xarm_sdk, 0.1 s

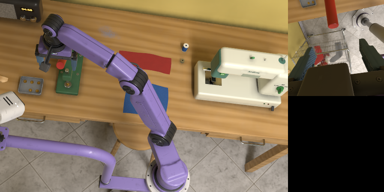R 280 430 473, 0 -1 -100, 0 -100 1, 94. Camera -304 285 1559, 42 -12 -90, 6 -99 16
arm.set_servo_cartesian([279.5, 429.6, 472.7, 179.6, -0.2, 0.2])
arm.set_gripper_position(850)

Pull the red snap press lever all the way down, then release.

finish()
